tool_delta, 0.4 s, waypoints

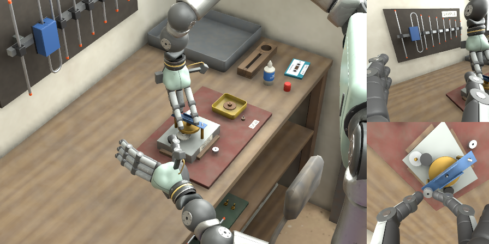R -36 1124 1373, 0 100 0, 37 0 -93, 15, tips 0 -17 145, 23 102 129, 0 15 146, -23 102 130. L -98 1025 1098, -51 -15 85, 81 24 53, 126, tips 0 76 145, 23 -74 147, 0 -74 147, -23 -74 147. Base. Camera 1249, -1 65 76, 100 1 0

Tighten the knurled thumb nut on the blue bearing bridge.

R500500500500500395499t500500500i500500500m500500500r500501499 L500500500500500500500 B500500500
